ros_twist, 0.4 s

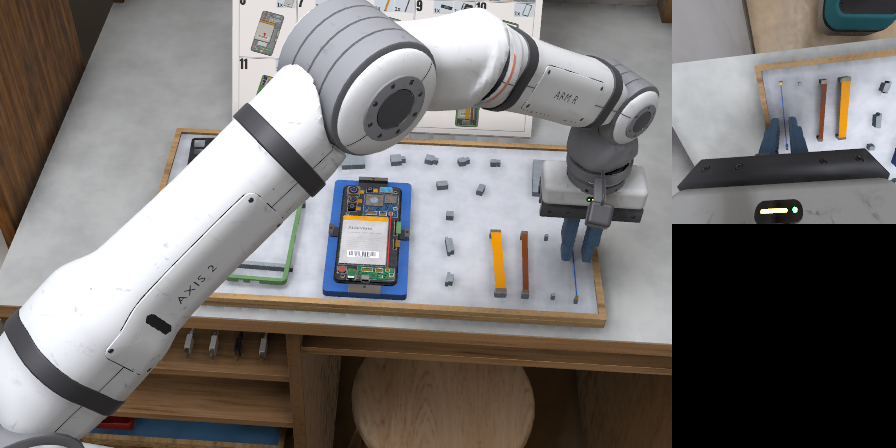R 545 -464 47, 0 0 -100, -10 100 0, 13. Base. Camera -281 -346 912, 68 14 -72, 19 -98 -1

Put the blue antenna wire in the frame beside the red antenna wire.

twist: {linear: {x: 0.000, y: -0.001, z: -0.014}, angular: {x: 0.00, y: 0.00, z: 0.00}}
gripper: {position: 0.013}
cmd_vel: {linear: {x: 0.000, y: 0.000}, angular: {z: 0.000}}
